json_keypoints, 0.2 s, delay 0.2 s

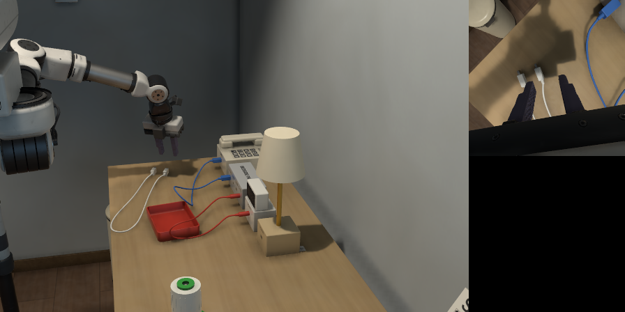R 576 485 839, 14 25 -96, 88 -48 0, 36. Base. Camera 430 -1141 1494, 20 90 -38, 98 -21 0
{"arm": {"points": [559.6, 454.9, 954.0, 551.6, 498.0, 838.8, 600.8, 471.2, 839.0]}, "base": [0.0, 0.0, 0.000]}

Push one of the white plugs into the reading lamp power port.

{"arm": {"points": [555.3, 477.8, 926.1, 539.5, 516.8, 810.3, 591.9, 496.9, 810.0]}}
